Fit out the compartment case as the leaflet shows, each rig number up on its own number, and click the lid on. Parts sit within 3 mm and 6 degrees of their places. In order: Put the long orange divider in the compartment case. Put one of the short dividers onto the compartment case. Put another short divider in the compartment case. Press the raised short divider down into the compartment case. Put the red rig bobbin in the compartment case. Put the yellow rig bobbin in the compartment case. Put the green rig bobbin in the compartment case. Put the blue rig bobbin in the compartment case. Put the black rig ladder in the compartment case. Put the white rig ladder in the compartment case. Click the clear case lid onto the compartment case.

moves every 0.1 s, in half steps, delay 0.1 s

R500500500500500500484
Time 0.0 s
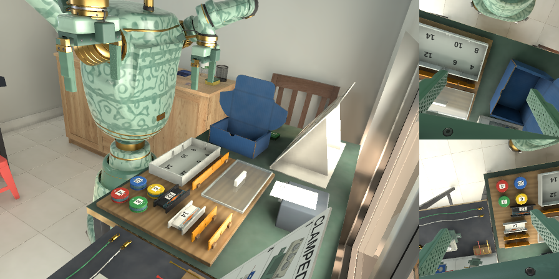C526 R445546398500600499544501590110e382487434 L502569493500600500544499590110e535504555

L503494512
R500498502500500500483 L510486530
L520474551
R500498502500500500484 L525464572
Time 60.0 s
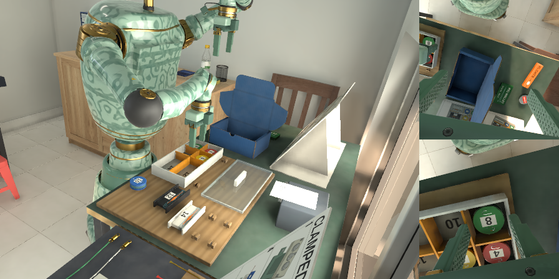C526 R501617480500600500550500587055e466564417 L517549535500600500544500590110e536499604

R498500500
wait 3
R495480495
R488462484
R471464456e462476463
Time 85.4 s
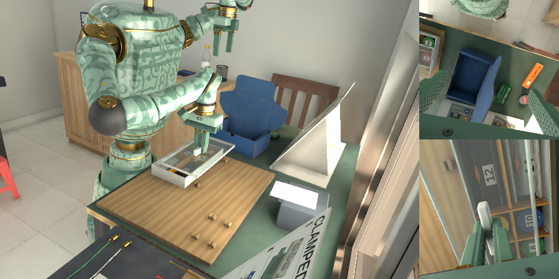C526 R501610455501600500414501550011e447567407 L517549535500600500544500590110e536500604

R474498515e492504499
R487498506
hold
R498500502
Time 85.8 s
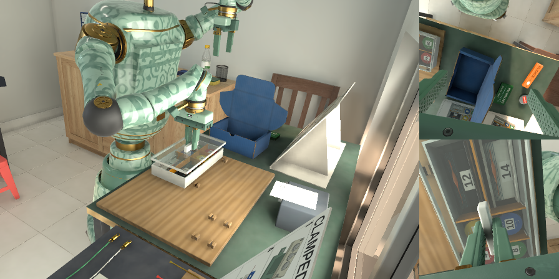C526 R496610457500600500414500550011e446568407 L517549535500600500544500590110e536499604

hold
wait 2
R500510504494500497500
R497520508491500495500
R497518508493500495500
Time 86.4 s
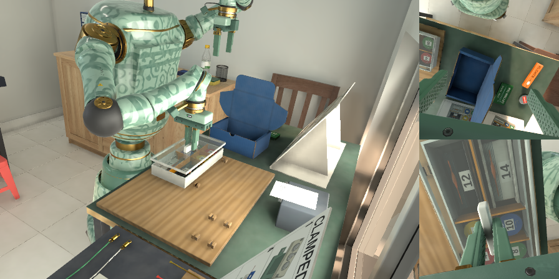C526 R496612458501600497414502550011e447569408 L517549535500600500544500590110e536499604

R500512502
R500504496
R501500494
R501500494
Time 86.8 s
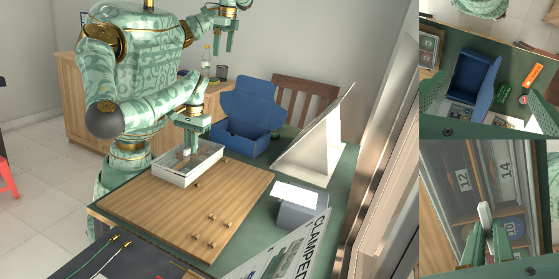C526 R496614458503600495414505550012e446570408 L517549535500600500544500590110e536499604

R501500494
R500500496502500502500
R500502498506500503500
R500504500506500503500
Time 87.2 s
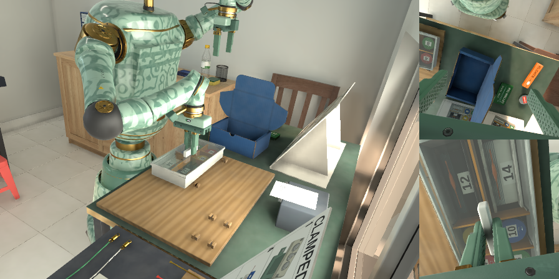C526 R496615457502600497414503550011e445571408 L517549535500600500544500590110e536499604

R500506502506500503500
R500506502
R498504500
R498504500
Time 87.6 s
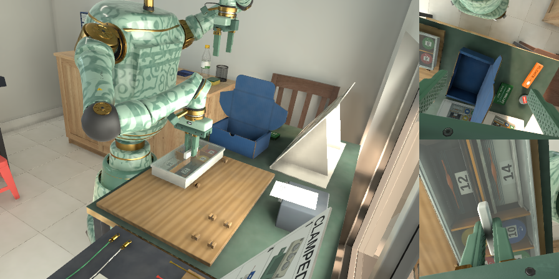C526 R497616457500600500414500550011e444572408 L517549535500600500544500590110e536499604

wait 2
R498510500
R498514500
R498520500
R498522500
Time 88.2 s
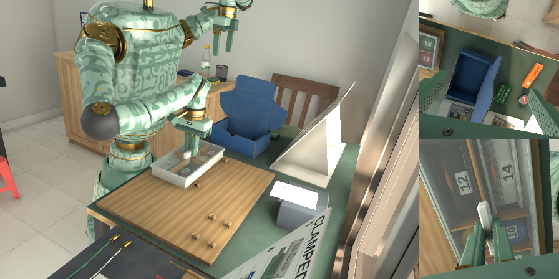C526 R496616457501600500414501550012e444572408 L517549535500600500544500590110e536499604

R498522500
hold
R498514500
R498506500
R498498500
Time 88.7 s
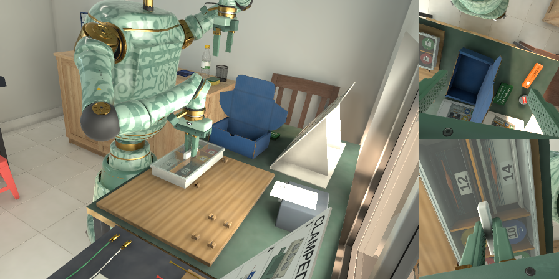C526 R496616457501600500414501550012e444572408 L517549535500600500544500590110e536500604

R498492500
hold
R500492502
hold
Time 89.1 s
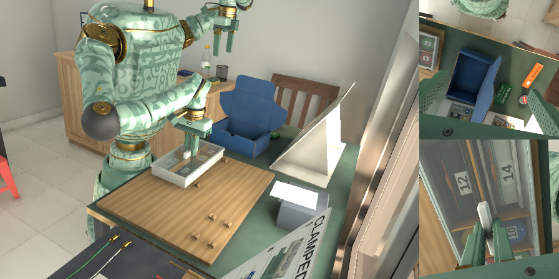C526 R496616457500600500414500550011e445571408 L517549535500600500544500590110e536499604

hold
R500502500
R500506500500500500529
hold
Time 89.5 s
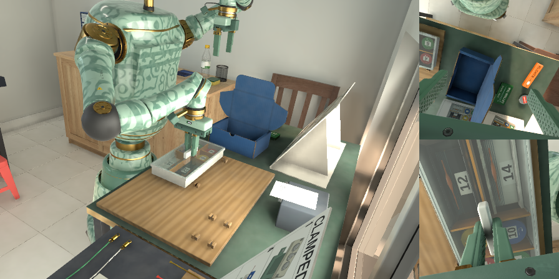C526 R496616457500600500414500550012e444571408 L517549535500600500544500590110e536499604

hold
hold
R498498502500500500505
R498480502
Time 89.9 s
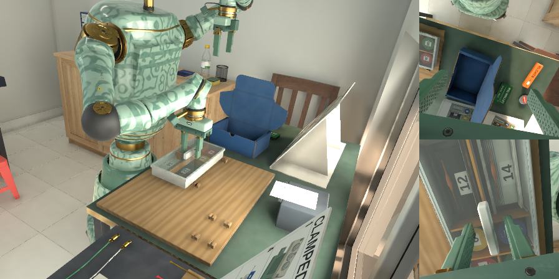C526 R496616457500600500414500550046e444571408 L517549535500600500544500590110e536499604

R498460500500500500512
R496434501e513458490
R491416505500500500512e518442488
R478410511e516432486
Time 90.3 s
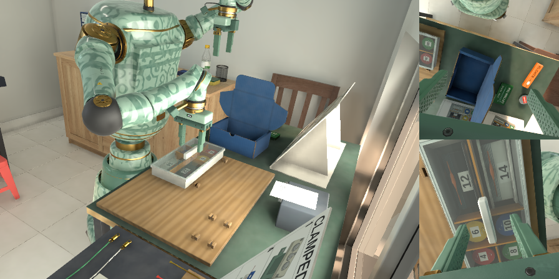C526 R496605458501600500414500550069e447562406 L517549535500600500544500590110e536499604

R466416518500500502508
R461430519
R463446520500500502503
R472462517
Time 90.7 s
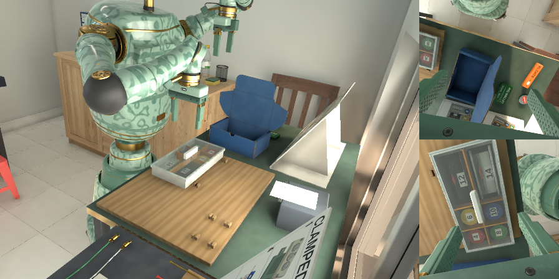C526 R489588461501600500414501550081e449548403 L517549535500600500544500590110e536500604

R483476510
R489488505
hold
hold
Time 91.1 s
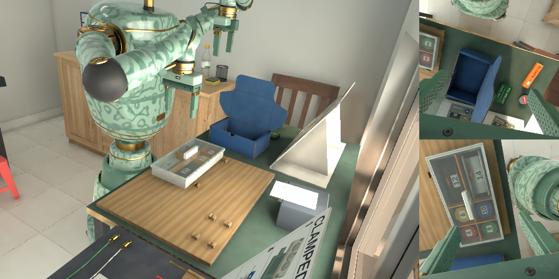C526 R485584463500600500414500550080e449545403 L517549535500600500544500590110e536500604

hold
hold
hold
hold
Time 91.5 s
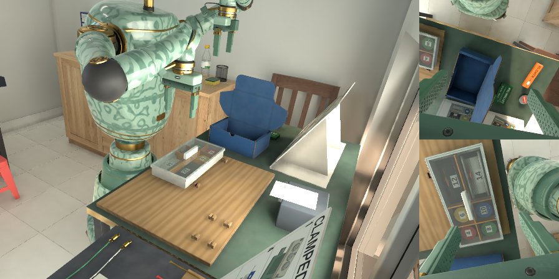C526 R485584463500600500414500550080e449545403 L517549535500600500544500590110e536500604

hold
hold
hold
hold
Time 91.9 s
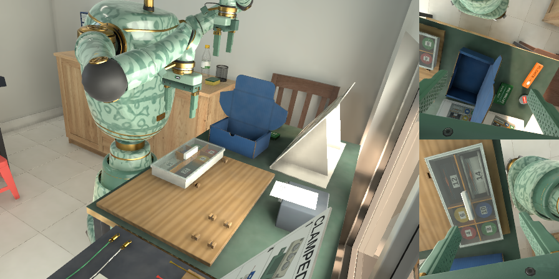C526 R485584463500600500414500550080e449545403 L517549535500600500544500590110e536500604

done
